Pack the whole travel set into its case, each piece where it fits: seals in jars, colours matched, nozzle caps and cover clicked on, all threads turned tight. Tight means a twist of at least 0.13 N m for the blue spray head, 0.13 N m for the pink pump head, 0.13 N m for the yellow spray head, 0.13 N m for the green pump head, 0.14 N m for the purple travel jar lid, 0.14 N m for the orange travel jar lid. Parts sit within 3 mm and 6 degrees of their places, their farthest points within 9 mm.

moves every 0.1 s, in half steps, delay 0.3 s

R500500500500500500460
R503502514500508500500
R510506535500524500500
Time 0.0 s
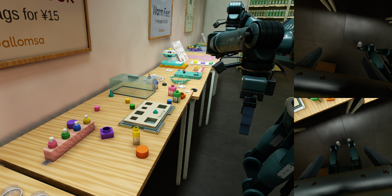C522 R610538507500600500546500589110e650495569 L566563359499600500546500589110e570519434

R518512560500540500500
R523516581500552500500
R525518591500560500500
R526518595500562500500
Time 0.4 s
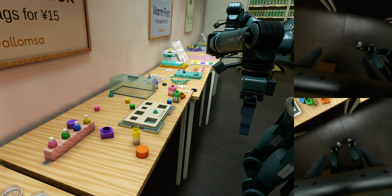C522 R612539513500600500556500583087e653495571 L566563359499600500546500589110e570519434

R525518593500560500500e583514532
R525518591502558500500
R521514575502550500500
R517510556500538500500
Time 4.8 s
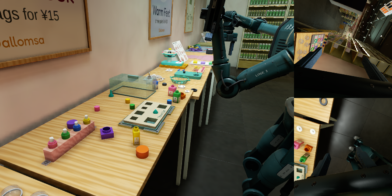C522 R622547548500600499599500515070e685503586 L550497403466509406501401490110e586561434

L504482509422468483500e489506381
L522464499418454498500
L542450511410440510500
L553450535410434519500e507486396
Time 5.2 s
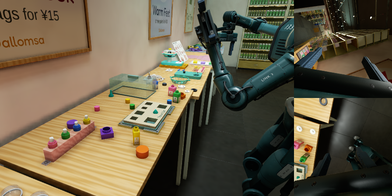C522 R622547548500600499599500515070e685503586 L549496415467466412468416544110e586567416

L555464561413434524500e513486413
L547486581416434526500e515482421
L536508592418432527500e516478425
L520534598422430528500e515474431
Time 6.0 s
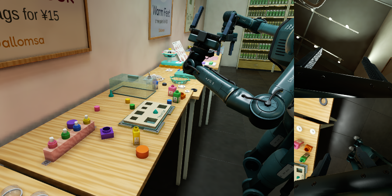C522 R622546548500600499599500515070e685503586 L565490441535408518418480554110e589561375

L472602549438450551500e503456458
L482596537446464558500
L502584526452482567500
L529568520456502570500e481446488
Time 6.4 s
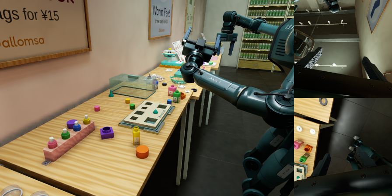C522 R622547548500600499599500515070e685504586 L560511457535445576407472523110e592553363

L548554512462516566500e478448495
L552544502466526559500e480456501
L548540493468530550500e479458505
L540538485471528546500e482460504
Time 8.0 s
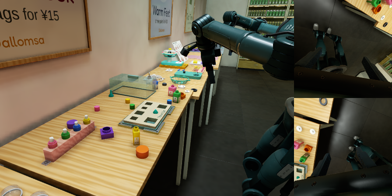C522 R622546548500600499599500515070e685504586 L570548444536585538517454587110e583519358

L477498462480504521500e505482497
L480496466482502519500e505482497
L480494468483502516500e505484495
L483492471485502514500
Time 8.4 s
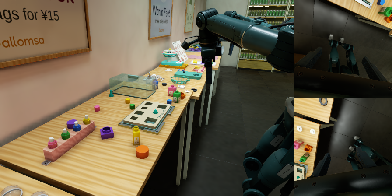C522 R622546548500600499599500516070e685503586 L565549435521596521527474593110e584515357

L484492475487500513500
L486494476489500513500
L487494480492500510500e505488497
L490494484494500508500
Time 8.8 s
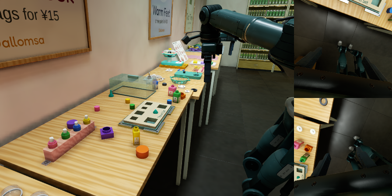C522 R622546548500600499599500515070e685503586 L561548428509599508531489595110e584511357

L493496487493500506500
L496498491495500503500
L497498495497500503500
hold
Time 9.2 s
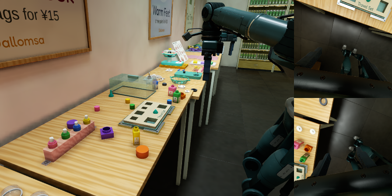C522 R622546548500600499599500515070e685504586 L558547424502600502531498595110e585510356

hold
hold
R500506500 L500506500
R500520500e500514500 L500520500e500518500
R500536500e500528500 L500534500e500532500
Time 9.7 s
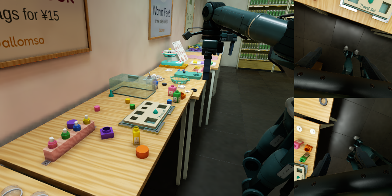C522 R622546548500600499599500515070e685504586 L558546423500600500531500595110e585509356

R498542500e500536500 L500542500e502536498
R498538500e498536500 L500538500e502536500
R500526500e498530498 L500526500e500532500
Re500516498 Le498516502
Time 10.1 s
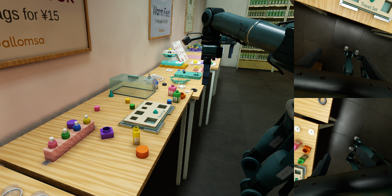C522 R622552548500600499599500515070e686507586 L558552423500600500531500595110e585513355

hold
hold
hold
hold
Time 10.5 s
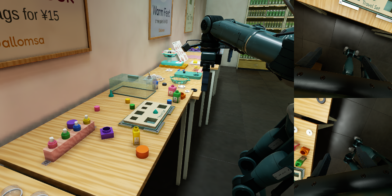C522 R622557548500600499599500515070e685513586 L558556423500600500531500595110e585519356

hold
B503503500
B509508500
B514513499
B519517499
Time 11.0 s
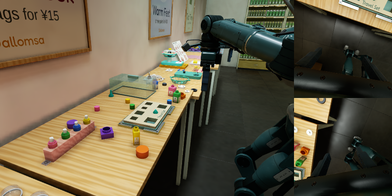C522 R622557548500600499599500515070e685513586 L558556423500600500531500595110e585519356

B524521499
B528525498
B532528498
B534531498
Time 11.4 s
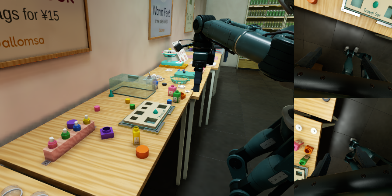C522 R614557546500600499599500515070e678513584 L549556421500600500531500595110e578519354

B537533498
B539535498
B540536498
B540537498
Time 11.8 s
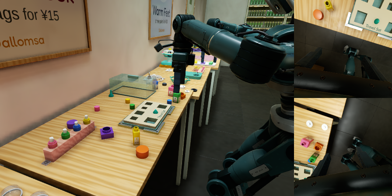C522 R595557541500600499599500515070e661513579 L530556417500600500532500595110e560519350

B541537498
B540535498
B538534498
B535532498
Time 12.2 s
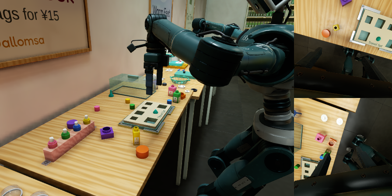C522 R573557536500600499599500514070e639513573 L506556411500600500532500595110e536519344

B532529498
B529526498
B526523499
B522519499
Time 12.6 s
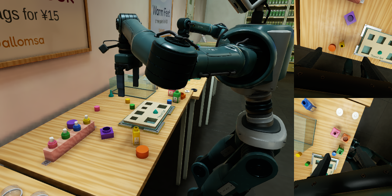C522 R552557531500600499599500513070e618513568 L484556407500600500533500594110e513519340

B516514499
B511510499
B506506500
hold
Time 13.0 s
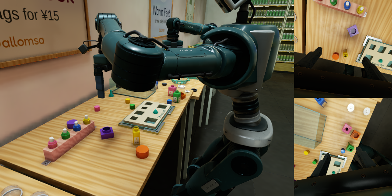C522 R538557528500600499599500513070e603513564 L470557404500600500533500594110e497519336

hold
hold
hold
hold
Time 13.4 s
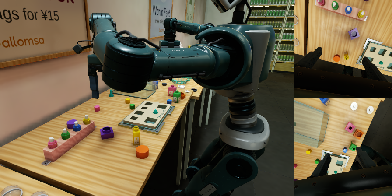C522 R535557527500600499599500513070e599513563 L467556403500600500533500594110e493519335

hold
hold
E494503
E475510
E453519
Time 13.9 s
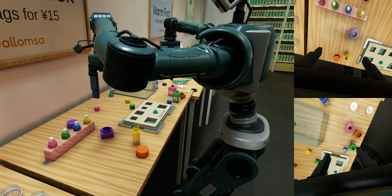C522 R535557527500600499599500513070e599513563 L467556403500600500533500594110e493519336

E443523
E454519
hold
hold
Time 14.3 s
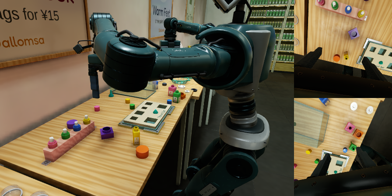C522 R535557527500600499599500513070e599513563 L467556403500600500533500594110e493519335

hold
hold
hold
hold
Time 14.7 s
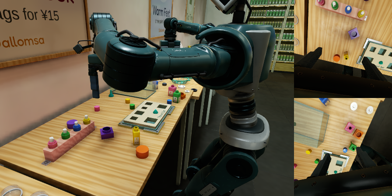C522 R535557527500600499599500513070e599513563 L467556403500600500533500594110e493519335

R509514513500486500492
R520530528500470500500
R527548537500454500500
R531564540500444500500
R526576536500440500500
R520582528500440500500
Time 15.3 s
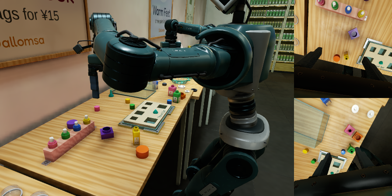C522 R537560530500600499597500524062e603515563 L467556403500600500533500594110e493519335

R513572516500448500500
R506558506501460502500
R501540502501474502500
R500526500500488500500
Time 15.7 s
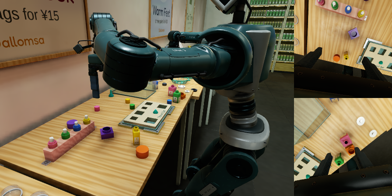C522 R543576537500600499577500563062e612522564 L467556403500600500533500594110e493519335

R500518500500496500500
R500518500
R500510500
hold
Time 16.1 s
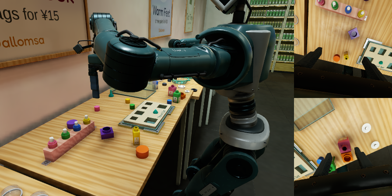C522 R544586538500600499562501578062e614525564 L467556403500600500533500594110e493519335

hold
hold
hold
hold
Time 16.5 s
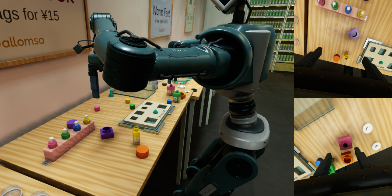C522 R544588538500600499562501579062e613526564 L467556403500600500533500594110e493519335

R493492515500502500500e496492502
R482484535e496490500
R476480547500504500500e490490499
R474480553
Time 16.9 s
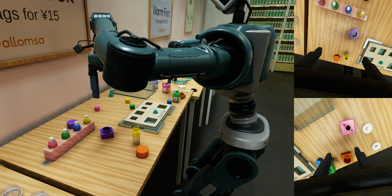C522 R544588538500600499562501579062e613526564 L467556403500600500533500594110e493519335

R478498544502504499500
R486518528
R493524513500502500500
R498518505
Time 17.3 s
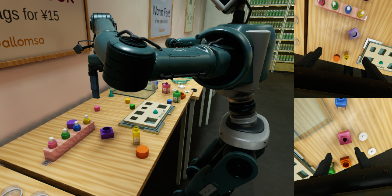C522 R539584548500600499564501577062e612524564 L467556403500600500533500594110e493519335

R500510500
hold
hold
hold
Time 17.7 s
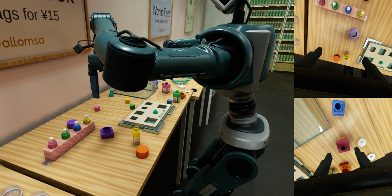C522 R537588552500600499565500576062e610525564 L467556403500600500533500594110e493519335

R497516504500498500490
R496534509500494500500
R495542507
R496538502
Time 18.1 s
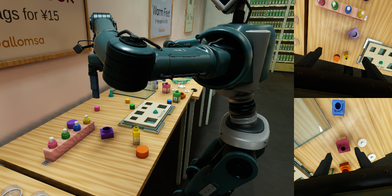C522 R537589552500600499565500576062e610525564 L467556403500600500533500594110e493519335

R500538500
R500534500
R500520500
hold
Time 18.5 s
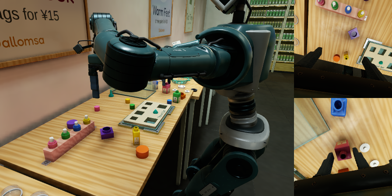C522 R537597553500600499563500578052e608528564 L467556403500600500533500594110e493519335

hold
R500500500500500500483
hold
hold
hold
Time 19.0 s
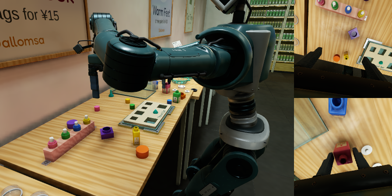C522 R537601553500600499563500578052e608529564 L467556403500600500533500594110e493519335

hold
hold
R498478496500498500495 L482508492500488500460
R496456489 L458518482500476500460
R484454463500496500500 L439528472500464500460
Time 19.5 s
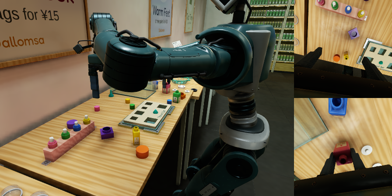C522 R537601553500600499563500578039e608529564 L467556403500600500533500594110e493519335

R470464437500494500500 L424534466500454500460
R462476418500492500500e442490498 L417536465500450500464
R460486410500492500500e434488495 L416536464499448503500
R459490408500492500500 L415536462499448503500
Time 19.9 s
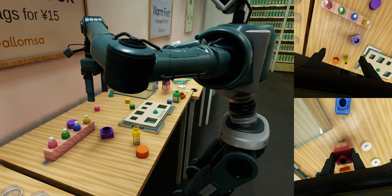C522 R535594549500600499562500579039e607528564 L459560400500600500517500599087e493520335

R460488410500492500500 L415538462499448503500
R460488410498492501500 L417540465499448503500
R459488408498492501500 L423544467499450503500
R459488408500492500500 L445548478501458502500
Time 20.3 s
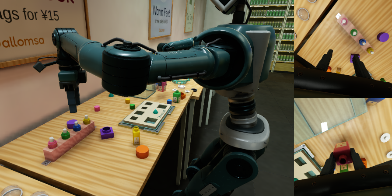C522 R526590530500600500557500582039e592526563 L441568392501600500478500597051e491522338

R459488408500492500500 L468550488501466502500
R459488408498492501500 L485542494498478501500
R459488408498492501500e422490449 L495530498498490501500e496500502
R460488410500492500500 L499522503501496502500
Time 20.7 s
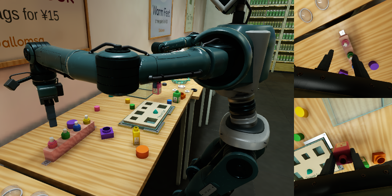C522 R517587510500600500552500586039e574525557 L425578385500600500444500583051e487525343

R460488410500492500500 L501516502
R461488407498492501500 L502510499
R460488410499492503500
R460490410501492502500
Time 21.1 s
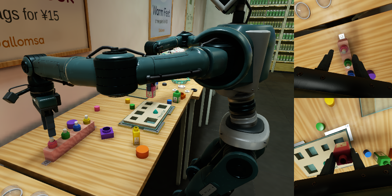C522 R507585490500600500546500589039e556524546 L423585384500600500435500576051e486526345

R463496415500494500500
R472516436498494501500
R482534462
R491534484499496503500
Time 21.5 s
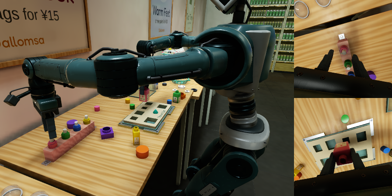C522 R498582470500600500541500591039e542523530 L423586384500600500435500576051e486526344

R497528495
R500522500
R500518500
hold
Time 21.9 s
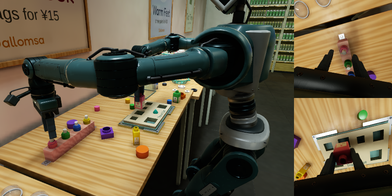C522 R494587460500600499537501593039e537526521 L423586384500600500435500576051e486526344

hold
hold
R501502502 L500504500500500500490
R500506504 L499508503
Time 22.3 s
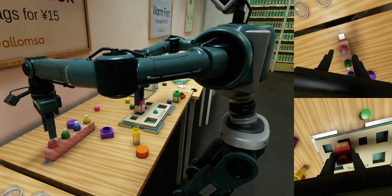C522 R494591460499600499537501593039e537528520 L423586384500600500435500576051e486526344

R498508505501500497500 L497510504
R498508505 L496512502
R500508504 L498512501
R500508504 L498510501
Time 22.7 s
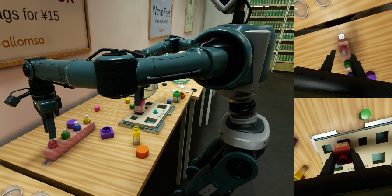C522 R494592460499600499537501593039e537529521 L423587385500600500435500576041e486526345

R499508503 L499510503
R497508504 L501512502
R499508503 L500512500
R500508500 L500510500
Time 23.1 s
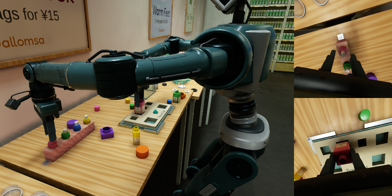C522 R494594461500600500537500593039e537530521 L422590385500600500435500576041e486527345

R500508500 L500510500
R500510500 L500512500
R500510500 L500512500
R500508500 L500512500
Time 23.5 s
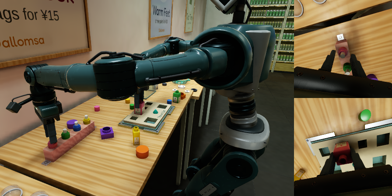C522 R493596462500600500537500593039e537530521 L422592385500600500435500576041e486528346

R500508500 L500512500
R500510500 L500512500
R500510500 L500510500
R500508500 L500510500
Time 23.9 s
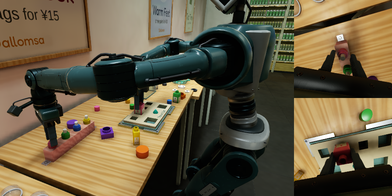C522 R493598462500600500537500593039e537532521 L422595385500600500435500576041e485529346

R500508500 L500510500
R500508500 L500510500
hold
hold
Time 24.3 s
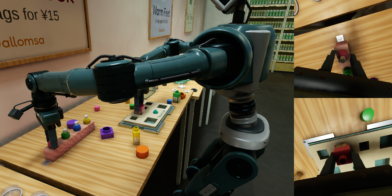C522 R493600462500600500537500593039e537533520 L422597385500600500435500576041e485530346

L498500501500500500482
hold
L500500500
hold
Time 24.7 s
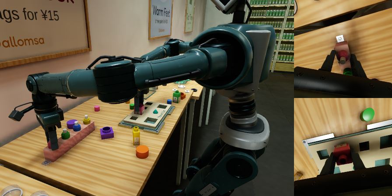C522 R493600462500600500537500593039e537533520 L422598385500600500435500576040e485530346

hold
L500500500500500500494
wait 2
R500500500
hold
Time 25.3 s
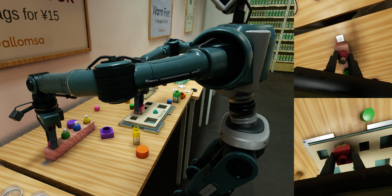C522 R493600462500600500537500593039e537533520 L422598385500600500435500576027e485530346

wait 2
R500500500500500500510 L500496500500498500500
R500500500500500500508 L500476500500482500500
R500496500 L501450502500462500500
R500478500 L507424508500444500500
R504458503500502500511 L516412516500430500500
R518442515500510500500 L538432541499422503500
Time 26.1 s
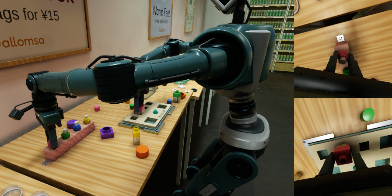C522 R493600462500600500537500593047e537533520 L422596385500600500430500572027e486530346

R532436533500518500500 L559460561499420503500
R549458556500524500500 L569476576501420502500
R563488570499526498500 L573486579503420501500
R572502577499526498500 L574490578500418500500e491492516
